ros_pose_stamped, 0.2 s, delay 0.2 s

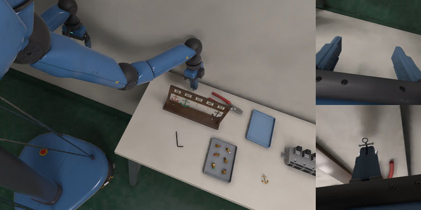R 496 -617 50, -8 -28 -96, 96 -28 0, 1. L 499 -18 73, 0 0 -100, 0 100 0, 94. Base. Camera -180 -559 898, 51 8 -85, 30 -95 10
right_pose: {position: {x: 0.4958, y: -0.6171, z: 0.0502}, orientation: {x: 0.792, y: 0.593, z: -0.116, w: 0.090}}
right_gripper: {position: 0.0013}
left_pose: {position: {x: 0.4988, y: -0.0183, z: 0.0728}, orientation: {x: 0.000, y: -1.000, z: 0.000, w: 0.000}}
left_gripper: {position: 0.0940}
base: {forward: 0.0000, left: 0.0000, turn_left: 0.000}

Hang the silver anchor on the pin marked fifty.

right_pose: {position: {x: 0.4927, y: -0.6170, z: 0.0676}, orientation: {x: 0.795, y: 0.589, z: -0.112, w: 0.093}}
right_gripper: {position: 0.0000}
left_pose: {position: {x: 0.4988, y: -0.0183, z: 0.0727}, orientation: {x: 0.000, y: -1.000, z: 0.000, w: 0.000}}
base: {forward: -0.0002, left: -0.0001, turn_left: 0.000}
